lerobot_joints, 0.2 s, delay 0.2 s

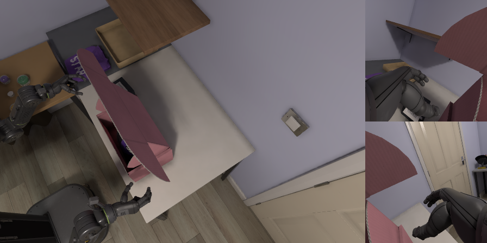R joints 22 25 -1 122 13 -70 85, 596 -258 291, 72 53 -44, 63 -78 8, 56, tips 12 5 105, 20 74 105, 6 74 105, -8 34 55, -18 33 50. L joints 21 25 0 122 14 -69 85, 595 263 288, 72 -53 -44, -62 -78 -9, 56, tips 13 -5 105, 20 -74 105, 5 -73 106, -8 -34 55, -18 -33 50. Torso joints 715. Base. Camera 655 -450 1169, 22 34 -91, 84 -55 0
{"right_j1.pos": 21.7, "right_j2.pos": 24.5, "right_j3.pos": -0.8, "right_j4.pos": 121.7, "right_j5.pos": 13.3, "right_j6.pos": -69.5, "right_j7.pos": 85.3, "right_grip.pos": 70, "right_thumb_x.pos": 12.3, "right_thumb_y.pos": 5.0, "right_thumb_z.pos": 105.0, "right_index_x.pos": 20.1, "right_index_y.pos": 73.5, "right_index_z.pos": 105.1, "right_middle_x.pos": 5.6, "right_middle_y.pos": 74.1, "right_middle_z.pos": 105.1, "right_ring_x.pos": -8.2, "right_ring_y.pos": 34.1, "right_ring_z.pos": 55.3, "right_little_x.pos": -17.9, "right_little_y.pos": 32.9, "right_little_z.pos": 49.9, "left_j1.pos": 21.0, "left_j2.pos": 24.7, "left_j3.pos": 0.0, "left_j4.pos": 121.7, "left_j5.pos": 13.5, "left_j6.pos": -68.9, "left_j7.pos": 84.9, "left_grip.pos": 70, "left_thumb_x.pos": 12.5, "left_thumb_y.pos": -4.8, "left_thumb_z.pos": 104.8, "left_index_x.pos": 19.9, "left_index_y.pos": -74.0, "left_index_z.pos": 105.4, "left_middle_x.pos": 5.0, "left_middle_y.pos": -73.4, "left_middle_z.pos": 105.5, "left_ring_x.pos": -8.2, "left_ring_y.pos": -34.1, "left_ring_z.pos": 54.8, "left_little_x.pos": -17.9, "left_little_y.pos": -32.9, "left_little_z.pos": 50.0, "t1.pos": 715.0, "forward.pos": 0.0, "left.pos": 0.0, "turn_left.pos": 0.0}

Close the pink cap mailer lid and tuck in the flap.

{"right_j1.pos": 32.2, "right_j2.pos": 39.7, "right_j3.pos": 5.7, "right_j4.pos": 112.8, "right_j5.pos": 42.2, "right_j6.pos": -64.2, "right_j7.pos": 67.3, "right_grip.pos": 70, "right_thumb_x.pos": 12.4, "right_thumb_y.pos": 5.1, "right_thumb_z.pos": 105.0, "right_index_x.pos": 20.1, "right_index_y.pos": 73.6, "right_index_z.pos": 105.0, "right_middle_x.pos": 5.5, "right_middle_y.pos": 74.2, "right_middle_z.pos": 105.0, "right_ring_x.pos": -8.2, "right_ring_y.pos": 34.1, "right_ring_z.pos": 55.5, "right_little_x.pos": -17.8, "right_little_y.pos": 32.9, "right_little_z.pos": 50.0, "left_j1.pos": 31.5, "left_j2.pos": 40.6, "left_j3.pos": 6.2, "left_j4.pos": 112.8, "left_j5.pos": 43.2, "left_j6.pos": -63.9, "left_j7.pos": 66.3, "left_grip.pos": 70, "left_thumb_x.pos": 13.2, "left_thumb_y.pos": -5.1, "left_thumb_z.pos": 104.5, "left_index_x.pos": 19.9, "left_index_y.pos": -73.9, "left_index_z.pos": 105.4, "left_middle_x.pos": 5.0, "left_middle_y.pos": -73.6, "left_middle_z.pos": 105.6, "left_ring_x.pos": -8.2, "left_ring_y.pos": -34.0, "left_ring_z.pos": 55.4, "left_little_x.pos": -17.8, "left_little_y.pos": -32.9, "left_little_z.pos": 50.0, "t1.pos": 715.0, "forward.pos": -0.1, "left.pos": -0.1, "turn_left.pos": 0.0}
